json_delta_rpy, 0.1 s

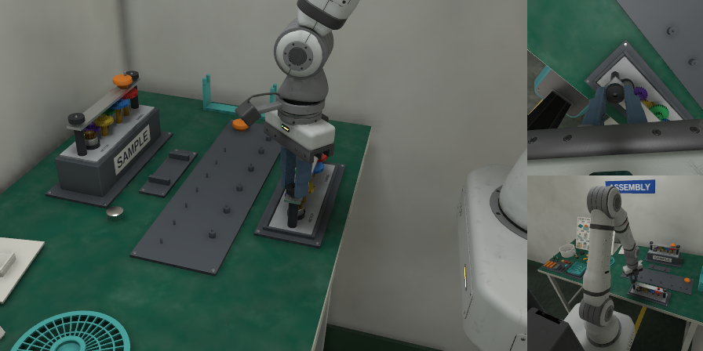R 427 -11 86, 0 0 -100, 76 -65 0, 23. Base. Camera 307 709 568, 19 -82 -54, -97 -25 3

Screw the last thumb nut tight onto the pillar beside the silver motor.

{"arm": {"rotation": {"roll": 0.0, "pitch": 0.0, "yaw": -11.1}, "grip": 0.16}}
